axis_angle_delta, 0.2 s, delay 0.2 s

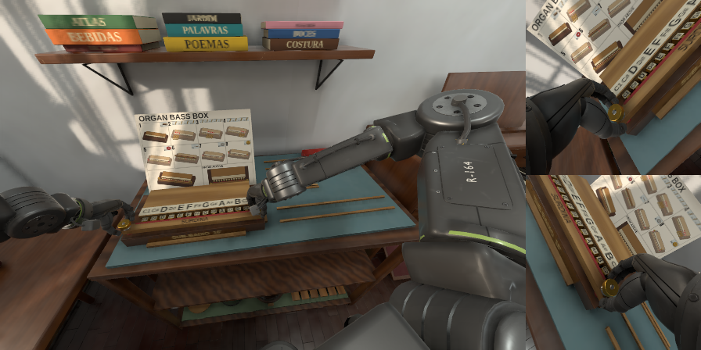R 449 -161 95, -2 -1 -100, 98 19 -2, 34, tips 13 16 105, 20 63 105, 5 63 105, -8 34 53, -18 33 47. L 551 206 96, -2 1 -100, -90 44 2, 34, tips 12 -16 104, 20 -63 105, 5 -63 105, -8 -34 53, -18 -33 48. Base. Head -24 40. Camera 131 -36 520, 70 -31 -64, -41 -91 0

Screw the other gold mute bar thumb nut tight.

right position: 0.1 0.0 0.0; rotation: 0.01 -0.01 1.00 46.2; gripper: 3.4; thumb: 0.1 0.0 0.0; index: 0.0 0.0 0.0; middle: 0.0 0.0 0.0; ring: 0.0 0.0 0.3; little: 0.0 0.0 0.2
left position: 0.2 0.0 0.1; rotation: 0.00 -0.02 1.00 44.3; gripper: 3.4; thumb: 0.0 0.0 0.0; index: 0.0 0.0 0.0; middle: 0.0 0.0 0.0; ring: 0.0 0.0 0.3; little: 0.0 0.1 0.2
base: 0.0 0.0 0.0
head: 0.1 0.0
